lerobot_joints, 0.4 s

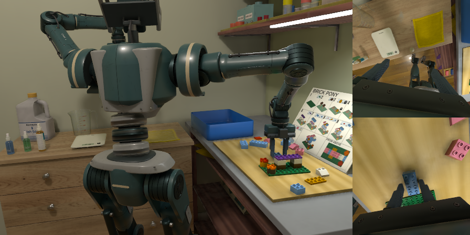R joints 41 98 -77 109 -95 55 -7, 275 -501 41, -1 0 -100, 35 -94 -1, 40. L joints -20 134 40 108 132 -88 41, 380 260 402, 0 0 -100, 0 -100 0, 110. Torso joints 447. Base. Camera -897 -471 465, 92 32 -23, 32 -95 -4
{"right_j1.pos": 41.0, "right_j2.pos": 98.3, "right_j3.pos": -76.5, "right_j4.pos": 108.9, "right_j5.pos": -95.4, "right_j6.pos": 55.4, "right_j7.pos": -7.4, "right_grip.pos": 37, "left_j1.pos": -20.3, "left_j2.pos": 133.9, "left_j3.pos": 40.4, "left_j4.pos": 107.9, "left_j5.pos": 132.2, "left_j6.pos": -88.0, "left_j7.pos": 40.6, "left_grip.pos": 100, "t1.pos": 447.1, "forward.pos": 0.0, "left.pos": 0.0, "turn_left.pos": 0.0}

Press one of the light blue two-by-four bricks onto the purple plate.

{"right_j1.pos": 40.0, "right_j2.pos": 96.8, "right_j3.pos": -77.4, "right_j4.pos": 107.4, "right_j5.pos": -96.3, "right_j6.pos": 53.6, "right_j7.pos": -7.1, "right_grip.pos": 37, "left_j1.pos": -20.3, "left_j2.pos": 133.9, "left_j3.pos": 40.4, "left_j4.pos": 107.9, "left_j5.pos": 132.2, "left_j6.pos": -88.0, "left_j7.pos": 40.6, "left_grip.pos": 100, "t1.pos": 447.1, "forward.pos": -0.1, "left.pos": -0.1, "turn_left.pos": 0.0}
